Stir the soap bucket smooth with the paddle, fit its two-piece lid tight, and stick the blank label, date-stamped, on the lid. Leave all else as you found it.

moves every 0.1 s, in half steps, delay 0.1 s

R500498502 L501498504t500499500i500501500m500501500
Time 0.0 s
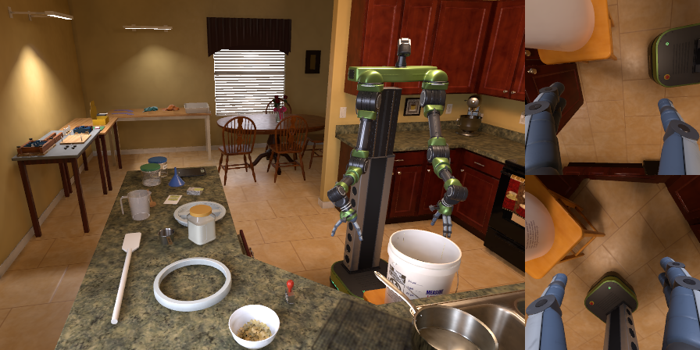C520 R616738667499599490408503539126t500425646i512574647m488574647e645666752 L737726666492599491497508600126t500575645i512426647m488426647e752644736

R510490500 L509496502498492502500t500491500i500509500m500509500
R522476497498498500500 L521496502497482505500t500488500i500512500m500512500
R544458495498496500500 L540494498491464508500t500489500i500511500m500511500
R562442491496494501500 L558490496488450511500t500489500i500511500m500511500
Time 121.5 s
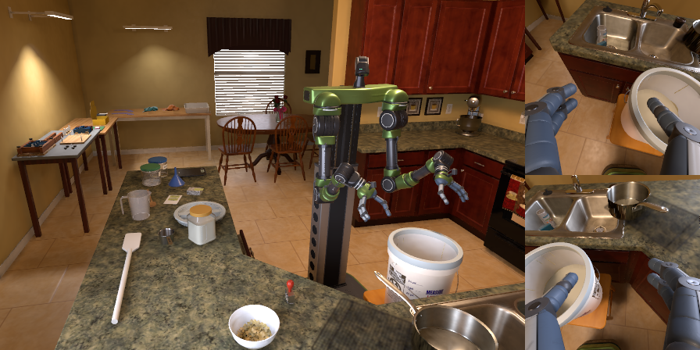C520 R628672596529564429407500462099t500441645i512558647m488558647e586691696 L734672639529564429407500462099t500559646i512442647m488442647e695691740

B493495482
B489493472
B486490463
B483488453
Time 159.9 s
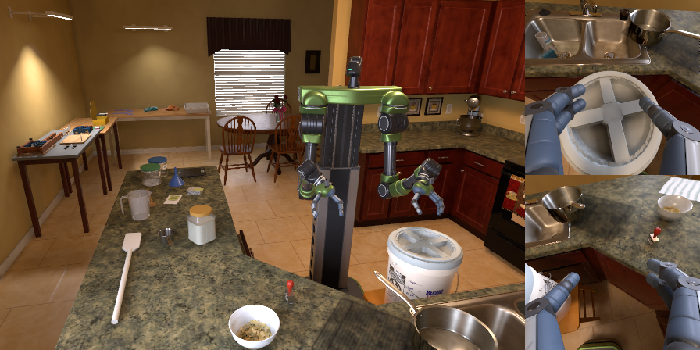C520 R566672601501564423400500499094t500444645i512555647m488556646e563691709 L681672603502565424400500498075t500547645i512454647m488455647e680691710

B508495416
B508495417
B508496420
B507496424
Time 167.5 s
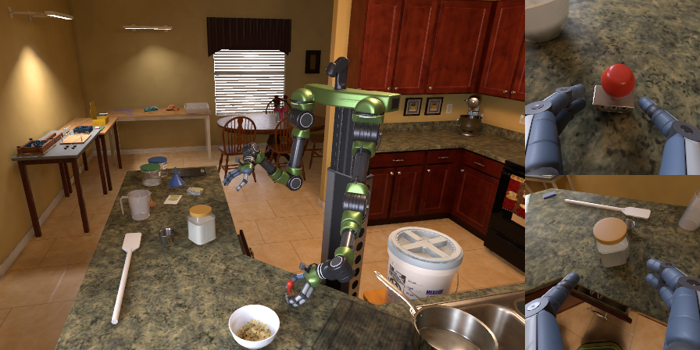C520 R463672678440564453438500579094t500444645i512555647m488556646e547691746 L532727533427567488483499599073t500545645i512456647m488456647e603662600

Lt500495500i500505500m500504500
Lt500495500i500505500m500505500
Lt500495500i500505500m500505500
Lt500495500i500505500m500505500
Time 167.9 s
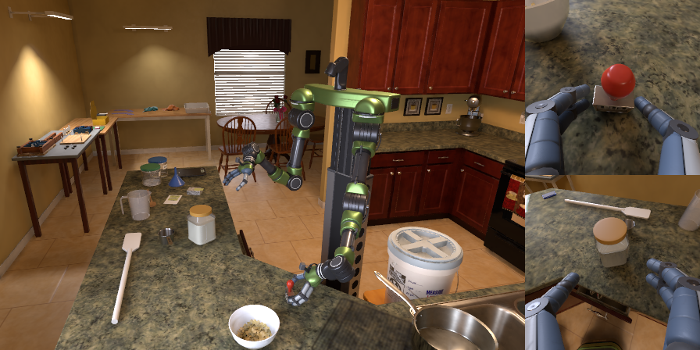C520 R463672678440564453438500579094t500444645i512555647m488556646e547691746 L532727533427567488483499599061t500539645i512461647m488461647e603662600

Lt500495500i500505500m500505500
Lt500495500i500505500m500505500
Lt500495500i500505500m500506500
Lt500495500i500505500m500506500
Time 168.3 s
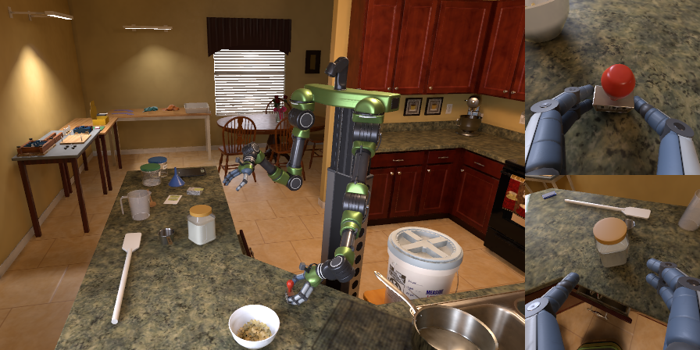C520 R463672678440564453438500579094t500444645i512555647m488556646e547691746 L532727533427567488483499599050t500534646i512467647m488466647e603662600

Lt500499500i500501500m500506500
Lt500494499i500505499m500505499
Lt500482495i500514497m500513497
Lt500471490i500522494m500521494
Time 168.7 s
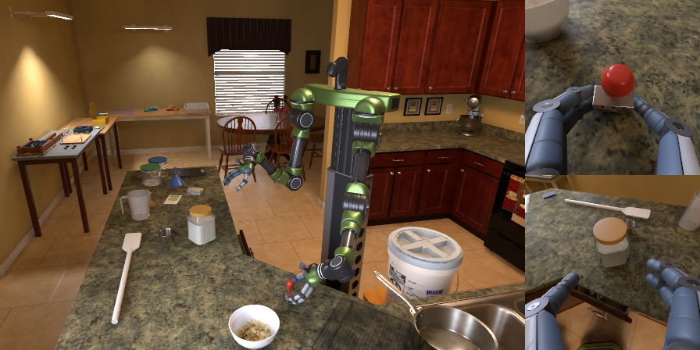C520 R463672678440564453438500579094t500444645i512555647m488556646e547691746 L532727533427567488483499599046t500532646i512469647m488469647e603662600

Lt500470488i500523493m500523492
Lt500470489i500525493m500525492
Li500525492
L500492502
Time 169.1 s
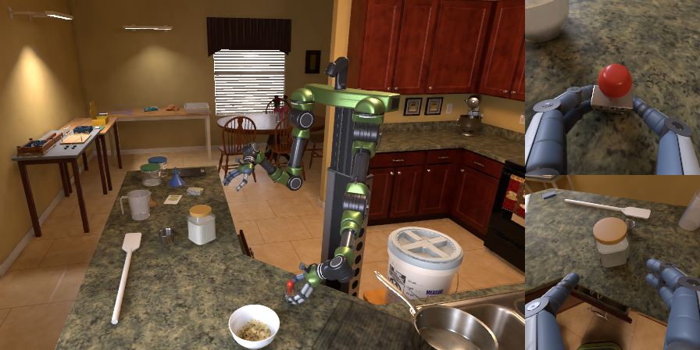C520 R463672678440564453438500579094t500444645i512555647m488556646e547691746 L532727533427567488483499599044t500530644i512469647m488469647e603662600

L500476502
L500454502
L505428503498498500500
L513410503498494500500
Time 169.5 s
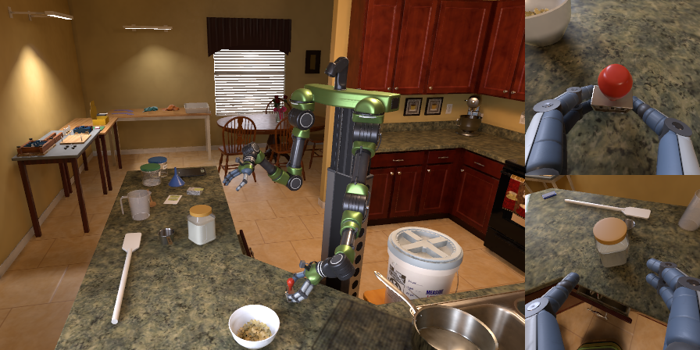C520 R463672678440564453438500579094t500444645i512555647m488556646e547691746 L532723533427567488483499599044t500530644i512469647m488469647e604663601

L532392506500482500500
L553380507500468500500
L574370511500452500500
L587368517500442500500
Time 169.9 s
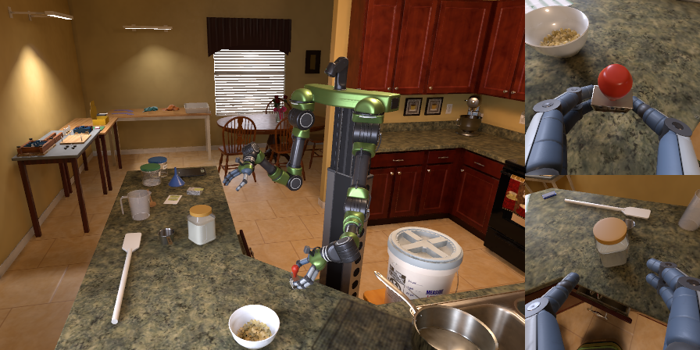C520 R463672678440564453438500579094t500444645i512555647m488556646e547691746 L537707533429567480473500596044t500530644i512469647m488469647e607670608

L597368525500434502500
L601370532500428502500
L605378542498422502500
L606388547498418502500
